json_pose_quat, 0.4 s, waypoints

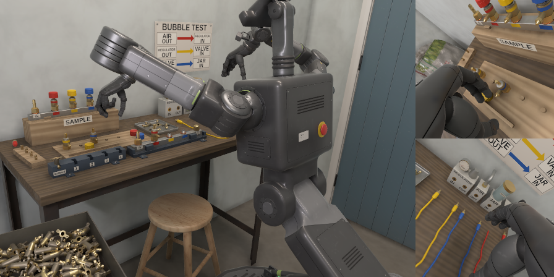R 452 -223 235, 0 0 -100, 100 0 0, 96, tips 15 -12 123, 21 106 124, 4 106 125, -13 107 122, -28 104 102. L 555 289 125, -1 -1 -100, -49 -87 1, 33, tips 15 -21 124, 24 -69 125, 6 -69 125, -10 -40 66, -21 -39 59. Base. Camera -509 857 479, 67 -66 -35, -69 -73 6
{"right": {"position": [0.452, -0.223, 0.235], "rotation": [0.001, -0.707, -0.707, 0.001], "gripper": 0.096, "thumb": [0.015, -0.012, 0.123], "index": [0.021, 0.106, 0.124], "middle": [0.004, 0.106, 0.125], "ring": [-0.013, 0.107, 0.122], "little": [-0.028, 0.104, 0.102]}, "left": {"position": [0.555, 0.289, 0.125], "rotation": [0.005, 0.967, -0.254, -0.002], "gripper": 0.033, "thumb": [0.015, -0.021, 0.124], "index": [0.024, -0.069, 0.125], "middle": [0.006, -0.069, 0.125], "ring": [-0.010, -0.040, 0.066], "little": [-0.021, -0.039, 0.059]}, "base": [0.000, 0.000, 0.000]}

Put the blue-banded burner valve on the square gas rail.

{"left": {"position": [0.598, 0.336, 0.114], "rotation": [0.001, 0.999, -0.052, -0.003], "thumb": [0.015, -0.022, 0.124], "index": [0.024, -0.070, 0.125], "middle": [0.006, -0.071, 0.125], "ring": [-0.011, -0.040, 0.066], "little": [-0.022, -0.039, 0.060]}}
